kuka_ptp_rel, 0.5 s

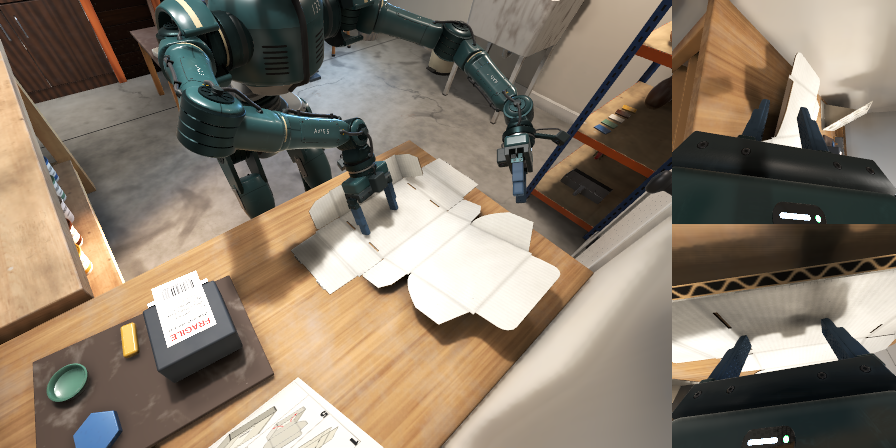R joints 97 22 -117 111 51 -66 99, 488 -49 18, 55 4 -83, -8 100 0, 99. L joints 76 43 -84 67 -47 29 -3, 687 181 104, 60 -68 -42, -20 -63 75, 40. Torso joints 373. Base. Camera 763 -486 610, -43 45 -78, 67 74 5

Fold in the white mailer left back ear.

R: GRIP(99.6)
L: PTP_REL {A1 -0.46, A2 -4.53, A3 0.87, A4 -4.83, A5 0.28, A6 1.04, A7 -1.62}
